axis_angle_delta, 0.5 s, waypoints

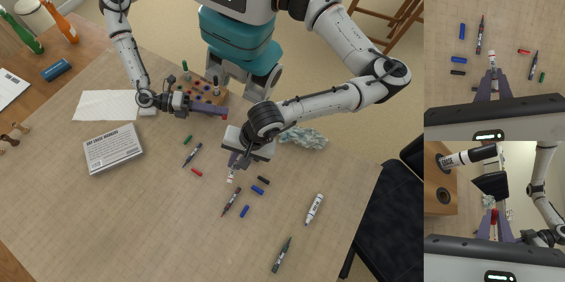R 377 189 972, -49 86 -17, 19 30 94, 16. L 496 316 941, 16 -15 -98, 36 -91 20, 16. Camera 698 436 1598, -31 -31 -90, -61 79 -7

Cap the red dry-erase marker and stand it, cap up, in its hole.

right position: 0.0 0.0 0.0; gripper: 0.0
left position: -5.2 -8.8 1.3; rotation: -0.57 0.44 0.69 11.1; gripper: 0.0
